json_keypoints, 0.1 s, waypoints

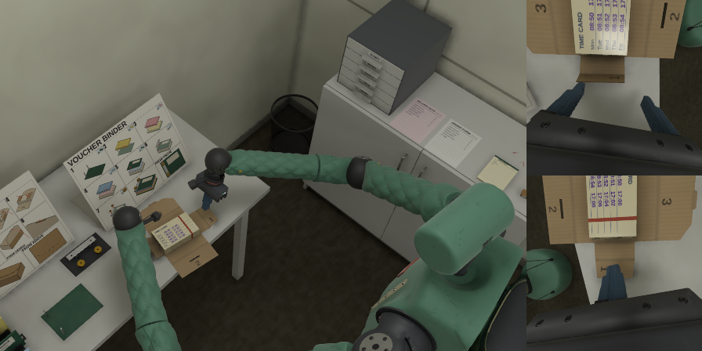R 849 -36 67, 1 31 -95, 100 -8 -2, 0. L 895 226 69, -8 -11 -99, -89 45 2, 96. Base. Camera 121 807 1848, 30 -49 -82, -80 -60 7
{"right": {"points": [847.8, -72.7, 181.2, 838.9, -35.0, 67.2, 858.8, -36.5, 66.9]}, "left": {"points": [904.4, 239.1, 188.3, 843.1, 252.0, 70.7, 946.6, 199.8, 68.2]}, "base": [0.0, 0.0, 0.000]}

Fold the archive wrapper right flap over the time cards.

{"right": {"points": [838.0, -66.1, 170.8, 843.3, -5.0, 67.2, 862.5, -10.6, 66.9]}, "left": {"points": [890.4, 215.0, 189.9, 824.7, 202.9, 74.6, 936.7, 172.9, 72.3]}, "base": [0.0, 0.1, 0.000]}
